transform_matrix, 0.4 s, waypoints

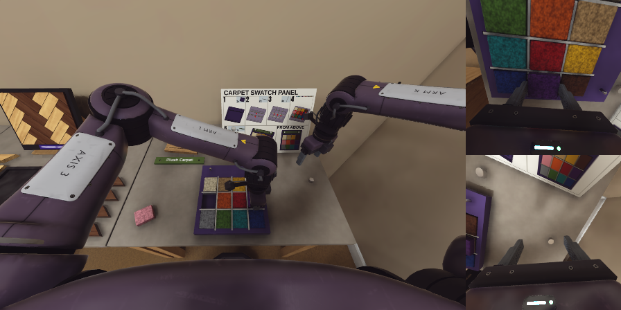R 505 -310 941, 0 0 -100, 44 -90 0, 84. L 366 -89 872, 6 -6 -100, 100 1 6, 64. Base. Head -1 52. Camera 131 -3 1439, 62 0 -79, -1 -100 0
right matrix: 0.899 0.438 -0.002 0.505 0.438 -0.899 0.003 -0.310 -0.001 -0.004 -1.000 0.941; gripper: 0.084
left matrix: -0.004 0.998 0.059 0.366 0.998 0.007 -0.061 -0.089 -0.062 0.059 -0.996 0.872; gripper: 0.064
base: 0.000 0.000 0.000
head: -0.010 0.901

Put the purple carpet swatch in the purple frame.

right matrix: 0.899 0.438 -0.002 0.505 0.438 -0.899 0.003 -0.310 -0.001 -0.003 -1.000 0.941
left matrix: 0.001 1.000 0.007 0.369 1.000 -0.001 -0.007 -0.091 -0.007 0.007 -1.000 0.866; gripper: 0.051
head: -0.008 0.901
